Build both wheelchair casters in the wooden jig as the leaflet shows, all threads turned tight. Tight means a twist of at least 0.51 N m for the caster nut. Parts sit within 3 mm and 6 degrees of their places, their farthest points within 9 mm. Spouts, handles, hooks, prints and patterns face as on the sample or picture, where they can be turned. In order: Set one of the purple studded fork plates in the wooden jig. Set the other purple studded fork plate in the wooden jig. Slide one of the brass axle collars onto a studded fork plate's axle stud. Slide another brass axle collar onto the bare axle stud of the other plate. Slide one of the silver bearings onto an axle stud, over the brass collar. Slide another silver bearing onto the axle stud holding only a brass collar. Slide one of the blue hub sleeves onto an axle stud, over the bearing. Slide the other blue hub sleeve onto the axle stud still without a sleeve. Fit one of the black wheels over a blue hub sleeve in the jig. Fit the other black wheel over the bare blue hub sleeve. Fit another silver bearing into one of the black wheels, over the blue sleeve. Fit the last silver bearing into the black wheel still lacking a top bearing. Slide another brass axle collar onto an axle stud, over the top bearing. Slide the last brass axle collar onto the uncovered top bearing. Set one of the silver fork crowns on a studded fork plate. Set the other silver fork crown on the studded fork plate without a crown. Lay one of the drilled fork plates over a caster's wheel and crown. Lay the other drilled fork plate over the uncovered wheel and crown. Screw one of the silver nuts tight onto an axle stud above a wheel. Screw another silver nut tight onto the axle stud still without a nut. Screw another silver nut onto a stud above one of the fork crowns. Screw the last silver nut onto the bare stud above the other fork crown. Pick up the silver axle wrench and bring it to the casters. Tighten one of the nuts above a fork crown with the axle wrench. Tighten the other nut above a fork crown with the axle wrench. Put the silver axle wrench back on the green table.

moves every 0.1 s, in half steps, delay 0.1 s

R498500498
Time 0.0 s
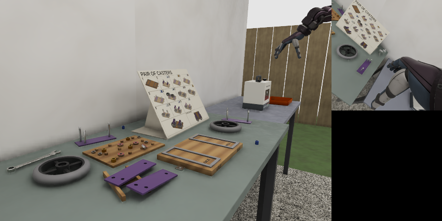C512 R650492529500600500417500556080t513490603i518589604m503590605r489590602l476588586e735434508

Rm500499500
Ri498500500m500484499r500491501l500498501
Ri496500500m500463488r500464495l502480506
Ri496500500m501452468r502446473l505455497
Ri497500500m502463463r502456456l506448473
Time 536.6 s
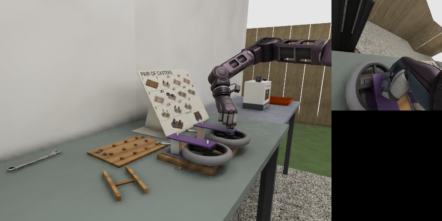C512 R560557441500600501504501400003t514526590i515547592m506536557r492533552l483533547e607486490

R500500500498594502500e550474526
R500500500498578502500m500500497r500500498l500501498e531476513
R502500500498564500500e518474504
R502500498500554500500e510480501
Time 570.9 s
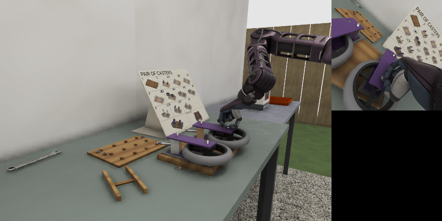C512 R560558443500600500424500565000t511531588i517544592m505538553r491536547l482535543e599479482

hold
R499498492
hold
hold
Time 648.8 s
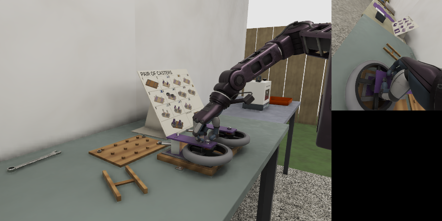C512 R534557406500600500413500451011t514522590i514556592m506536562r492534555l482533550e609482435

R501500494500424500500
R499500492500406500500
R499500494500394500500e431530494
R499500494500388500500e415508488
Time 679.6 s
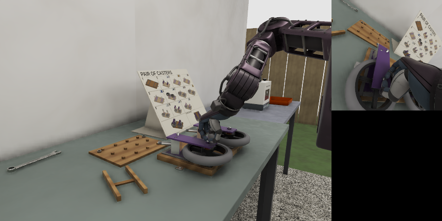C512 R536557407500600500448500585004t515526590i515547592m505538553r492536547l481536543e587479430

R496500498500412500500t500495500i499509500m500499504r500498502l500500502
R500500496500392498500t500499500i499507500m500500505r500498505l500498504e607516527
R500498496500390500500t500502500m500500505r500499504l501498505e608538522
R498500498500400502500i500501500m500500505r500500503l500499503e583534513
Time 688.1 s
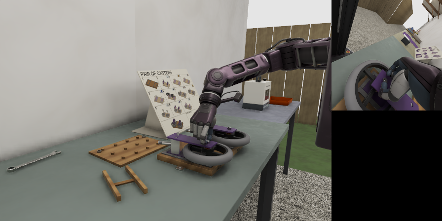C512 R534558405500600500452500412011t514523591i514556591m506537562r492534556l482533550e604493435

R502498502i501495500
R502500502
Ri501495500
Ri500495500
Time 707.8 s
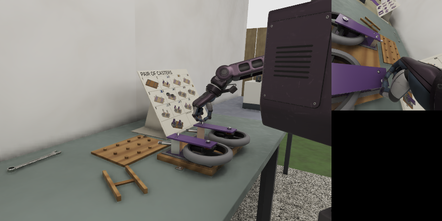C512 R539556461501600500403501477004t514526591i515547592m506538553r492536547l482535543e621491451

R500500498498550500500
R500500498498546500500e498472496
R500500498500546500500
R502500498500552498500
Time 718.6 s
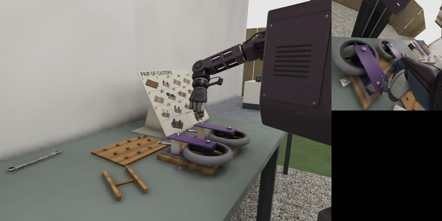C512 R539551460500600500478500402004t514526591i515547592m505538554r491536548l482535544e592485450

hold
hold
R498504498t501506498i501495497
R498508496t501507497i501493496l500500499
R498516496m500500499
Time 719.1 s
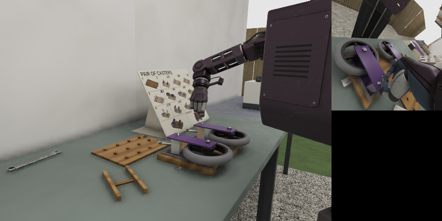C512 R539551460500600500478500402004t514526591i515547592m505538554r491536548l482535544e592485450

R498520496t501508497i502492496r500501499
R500520496
R500516498
R500512498i500492495
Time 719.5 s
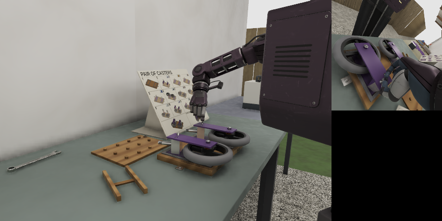C512 R539555460500600500479500402003t514526591i517547592m505538553r492536547l482535543e592487450

R498508498502508500500
R498504498502544500500e551508509
R498502500500582500500e590520516
R500498502500602502500e606514513
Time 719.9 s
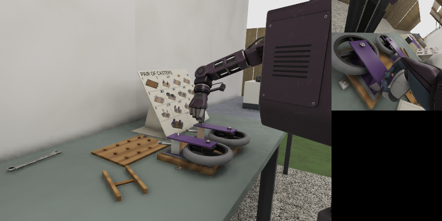C512 R539557460501600500459501409004t515526591i515547592m505538553r492536547l482535543e595489451

R500498502500606500500e599498503
R500498500500602500500
R500498500500592502500
R500498500500576502500
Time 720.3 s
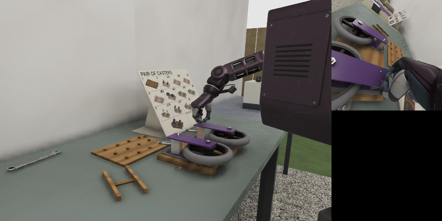C512 R539557461501600500409501459004t514526591i515547592m505538553r492536547l482535543e614489452

R500498500500564500500e505446491
R500498500502554500500e491446491
R498498498502548500500e473440488
R498498498500538500500
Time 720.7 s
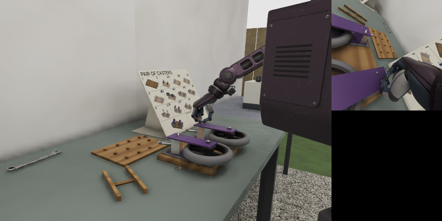C512 R539557461500600501400500506004t515526591i515547592m505538553r492536547l482535543e615475450

R500498498498530500500e461446485
R502498496498524500500
R500500496498526500500
R502500498500538500500
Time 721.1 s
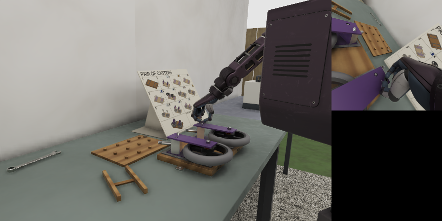C512 R539557461500600500402500522004t514526591i515547592m505538553r492536547l482535543e610468448

R502500500502554500500e554580515
R502500500502570500500
R502498502500582500500
R502498500500594500500e468528507
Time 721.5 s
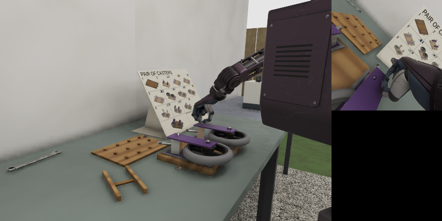C512 R539557461500600500419500559003t514526591i515547592m505538553r492536547l482535543e619481451

R504498500500606500500e436510504
R502500496500610500500e414488500
R502500496500610498500e390458488
R504500496500610498500e377438473
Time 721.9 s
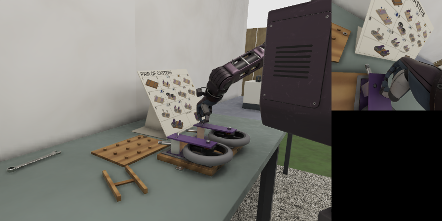C512 R540557462499600499479501598004t514526591i515547592m505538553r492536547l482535543e608484452

R504498496502600498500e386442464
R502498496502564498500e427466472
R500498496500526498500
R502498498
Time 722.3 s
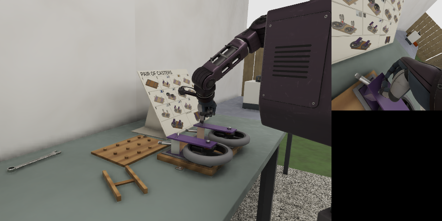C512 R540557461500600500534500594004t514526591i515547592m505538553r492536547l482535543e587474446

hold
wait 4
R502496498
hold
hold
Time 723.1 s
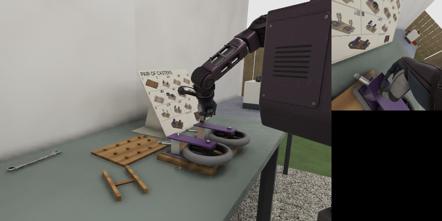C512 R541557461500600500535500594004t515526591i515547592m505538553r492536547l482535543e587474446

hold
Rt501504499i501496498
R500496498t500499500i500501500
Rt500497500i500503500
R500498498502492500500t499495500i499505500
R498498498500454500500t500494500i499509500m500499503r500499502l500500501
R498498500500414500500t500499500m500499506l501498502e559482511
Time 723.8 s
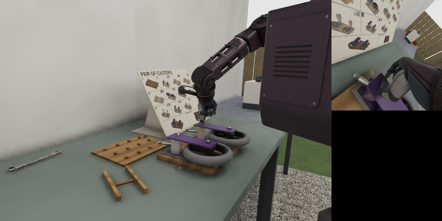C512 R541556461500600500533500594007t515523591i515549592m505538553r492536547l482535543e587473446

R500500498500392500500t500501499i499504499m500499506r500498505l501499504e590502520
R498500496498384500500m500500505r500500504l500499503e617536526
R496500498498384500500m500500504l500500502e629558523
R498498500500388502500t500501500r500500502l500500501e609550510
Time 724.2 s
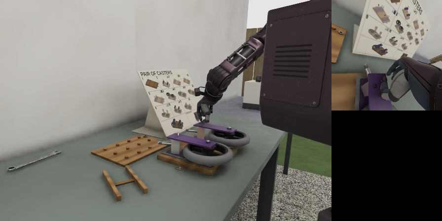C512 R540556461501600499455501589011t514522590i514556591m505537560r492535552l482533547e610478451

R498498500500400502500l500500501e570524500
R496498498500414502500m500500501l500500501e546516498
R494498499500428502500r500500501l500500501e526510498
R496498498500440502500r500500501l501500501e514508499
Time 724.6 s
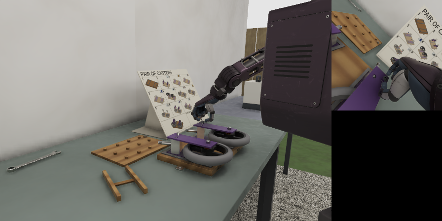C512 R540556461501600500412501547011t514523591i514556591m505536562r492535553l482533548e620481451

R498500498500446500500l501500501
R498498498500450500500r500499501l500500501
R498500498502448500500l500500501
R500500496500446500500
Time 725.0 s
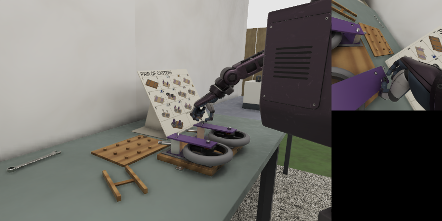C512 R539556462500600500400500509010t514523591i514556591m505536562r492535554l482533549e621483451

R500500496500438500500r500500501
R497498494500428500500
R497500494500412500500e454546506
R497500494500398500500e430528504
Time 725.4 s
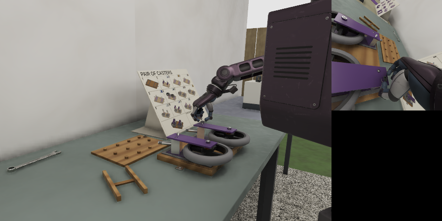C512 R539556461501600500406500466010t514523591i514556591m505536562r492534555l482533550e620494452

R497498494500388500500e410514500
R497498492500392500500e399492495
R499500494500430500500e431486494
R500498498502472500500
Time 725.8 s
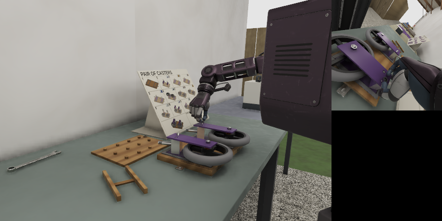C512 R539556460500600499453499412010t514523591i514556591m505536562r492534556l482533550e603497452

hold
hold
hold
hold
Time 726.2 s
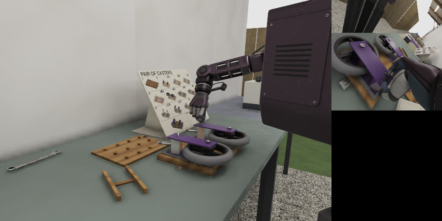C512 R539556461500600500465500406010t514523591i514556591m505536562r492534556l482533550e599496452

hold
R498500496
hold
hold
hold
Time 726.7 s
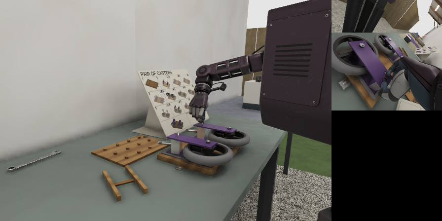C512 R539556460500600500464500407010t514523591i514556591m505536562r492534556l482533550e599496452

R500498498t500505500i500495500
R502498498
hold
R500500498i500495500
Rt500497500i500495500
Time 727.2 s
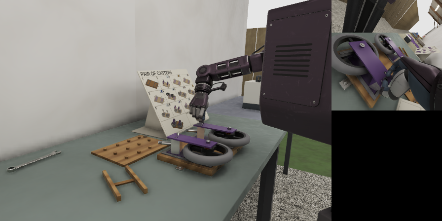C512 R539556460500600500464500407004t514527591i515552592m505536562r492534556l482533550e600496452

Rt500496500i501495500
hold
R500500500500506500500t500502499i500498499r500500499
R500500502500544500500t501505498i501497497m500500498r500500498l500500499e541484504
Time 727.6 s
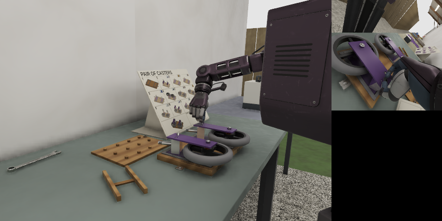C512 R539556460500600500464500407005t514524591i516548592m505536562r492534556l482533550e599496452

R500500502500588500500t501505498m500500497r500500497l500500498
R502500502500608500500t501505498i501495497e589468502
R502498502500608500500i501494497m500500497r500500498l501500498
R502498500500596502500t501505499i501492497m500500497r500500498l501501498e552446493
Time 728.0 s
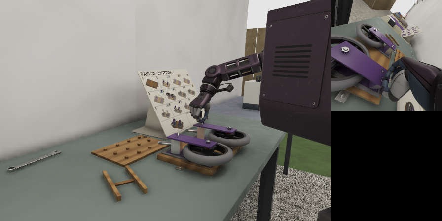C512 R539557461501600500418501442003t515527589i516549591m505536560r492534553l482533548e615490452

R502498500500582502500r500500498
R502500500500568502500t500505498m500500497r500500498l500500498e509444491
R502500498500558500500r500500498l500500498e493446491
R502500498500544500500m500500498r500500498
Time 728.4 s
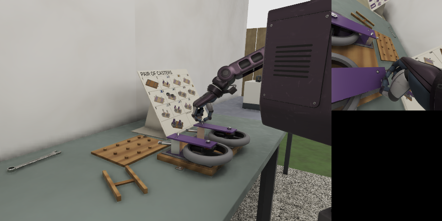C512 R539556461500600501400500494002t515527590i516548592m505537556r492534551l482534546e617478450

R502500498500534500500m500500498r500500498l500501498e467444487
R502500500500528500500e465452487
R502502496498530500500e492486497
R501502494498540498500m500501499r500501499l500501499
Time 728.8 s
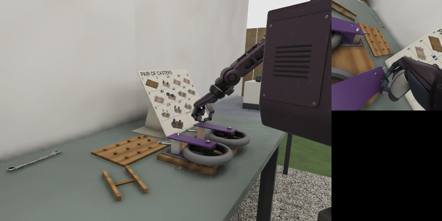C512 R539556462500600500401500516002t515527590i516548592m505537554r492534549l482534544e612469448

R502502496500554500500e552572515
R504500500502570500500
R504500500502582500500
R504500500502598500500r499501499
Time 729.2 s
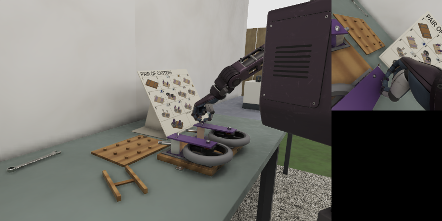C512 R540557461501600499413501550003t515527590i516548592m505537553r492535548l482535543e618479450

R504500498500610500500e444520507
R504500496500616500500e416496502
R501500494500616500500e386464488
R501500494502616498500e373444473
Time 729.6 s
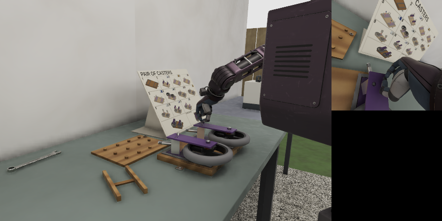C512 R540556462500600499470501595003t515527590i516548592m505537553r491536547l482535543e608483452

R501500494502598498500e388448466
R502500496502556498500
R500498498500520500500
hold
